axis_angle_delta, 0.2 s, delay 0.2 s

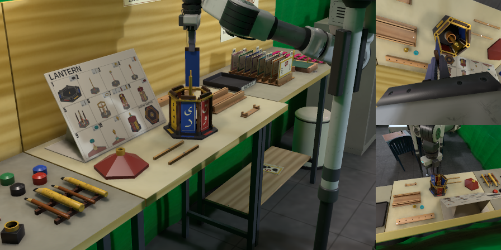R 709 246 290, 0 0 -100, -77 64 -1, 7. Base. Camera -686 1158 677, 78 -50 -38, -54 -84 0

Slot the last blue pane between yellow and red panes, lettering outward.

position: 0.0 0.0 -0.9; gripper: 0.0
base: 0.0 0.0 0.0
